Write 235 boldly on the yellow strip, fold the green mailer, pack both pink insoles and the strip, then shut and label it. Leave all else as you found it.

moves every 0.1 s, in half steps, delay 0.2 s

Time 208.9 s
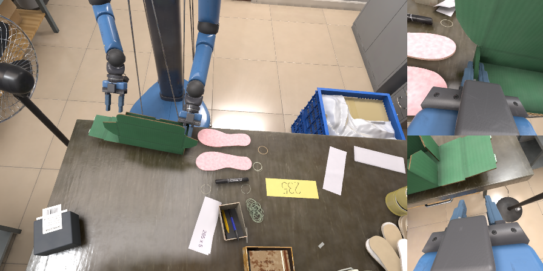C562 R409739406491568427401499511046e388680522 L491735364483547414402487512012e514689492

R496502465
R494500464 L497504500498502496500
R497498463 L496504502496502489500
R501500474 L494504500496502486500
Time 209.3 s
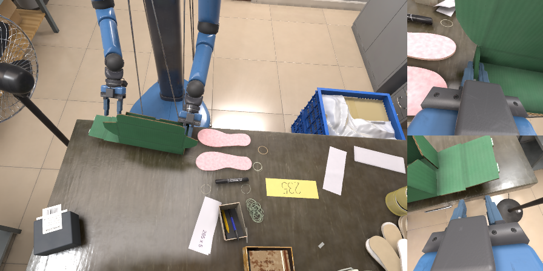C562 R408740399491568427401499511046e393682518 L491735364483547414402488512012e514689492

R504498485 L494504500496500489500
R508494491 L493504502496504489500
R509492492 L492504504496504489500
R519482487 L492504504496504486500
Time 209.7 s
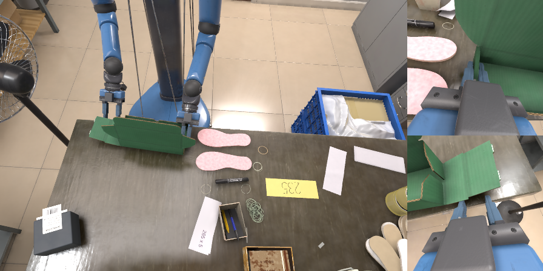C562 R408740394491568428401498511045e395685513 L490735364488547413401496511012e515689492

R528470482 L492506504497504485500
R531456479498498496500 L492506504497506485500
R522448480498498493500 L492506504497508485500
R514448483496500483500 L493506505
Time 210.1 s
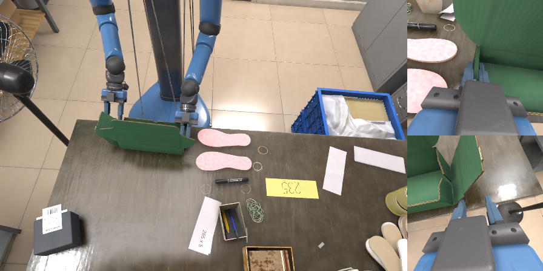C562 R412736392491569428401498511046e394685511 L490734364492547412400501509013e516689491

R508458491495500475500 L496506505498506490500
R502464494495500469500 L500506503498504490500
R502466494496500468500
R507474495495500469500
